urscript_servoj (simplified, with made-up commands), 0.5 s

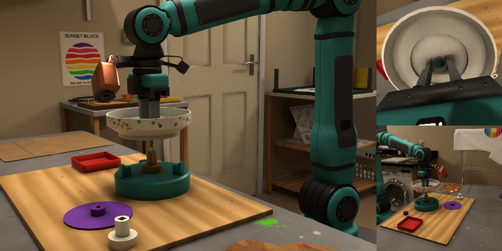R joints 32 -3 107 0 75 -9, 533 -300 158, 0 0 -100, 40 92 0, 35. Camera 1222 253 316, -83 -54 -18, -54 84 -2
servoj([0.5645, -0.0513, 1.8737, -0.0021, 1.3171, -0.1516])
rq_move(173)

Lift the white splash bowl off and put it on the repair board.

servoj([0.6419, 0.1375, 1.6212, -0.0022, 1.3829, -0.2289])
rq_move(187)
